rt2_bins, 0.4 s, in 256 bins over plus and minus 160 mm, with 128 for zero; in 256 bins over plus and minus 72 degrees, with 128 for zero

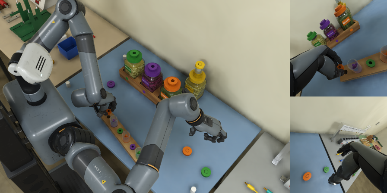R 499 -420 251, -1 0 -100, 71 -70 -1, 85, tips 17 -4 124, 28 97 125, 6 98 124, -13 40 66. L 310 -14 82, 0 -1 -100, -97 -25 0, 18, tips 17 -29 124, 25 -62 125, 6 -64 125, -13 -41 59. Base. Camera -1 -706 1207, 35 47 -81, 81 -58 1

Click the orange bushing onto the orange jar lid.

0 128 128 128 128 128 128 29 128 128 128 128 128 128 128 128 128 128 128 128 129 128 131 128 128 128 248 128 128 128 128 128 128 128 128 128 128 128 128 128 128 128
